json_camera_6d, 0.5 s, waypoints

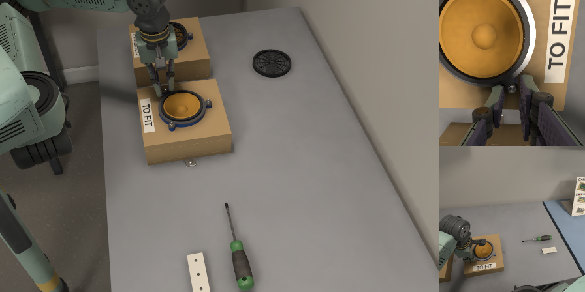R -133 -148 1126, 4 62 78, -98 18 -10, 17. Base. Camera 873, 0 -64 -77
{"arm": {"position": [-0.133, -0.148, 1.126], "rotation": [0.198, 0.763, -0.615, -0.980, 0.177, -0.096], "gripper": 0.017}, "base": [0.000, 0.000, 0.000]}

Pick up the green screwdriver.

{"arm": {"position": [-0.128, -0.151, 1.104], "rotation": [0.198, 0.766, -0.612, -0.980, 0.177, -0.095], "gripper": 0.052}, "base": [0.000, 0.000, 0.000]}
